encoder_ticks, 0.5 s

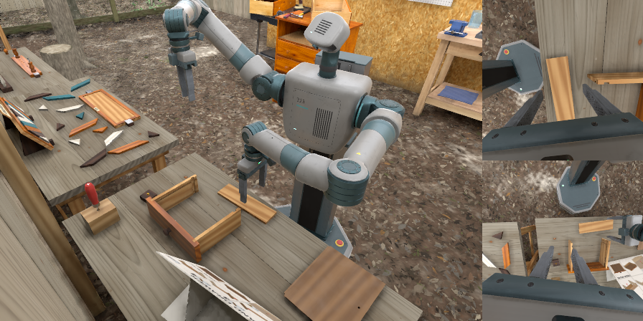R joints 4 123 22 118 -46 91 -124, 383 -403 392, 3 9 -100, 36 93 9, 45. L joints 93 5 -92 115 -88 86 14, 421 -83 102, 0 -1 -100, 100 -9 0, 102. Torso joints 663. Base. Camera 1135 360 911, -64 -45 -62, -57 82 0
2091,3443,2300,3385,1525,3079,637,45,3105,2111,997,3357,1041,3032,2210,102,663,0,0,2048

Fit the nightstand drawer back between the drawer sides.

2092,3443,2300,3386,1524,3079,638,45,3050,2107,946,3361,975,3006,2217,102,663,0,0,2048
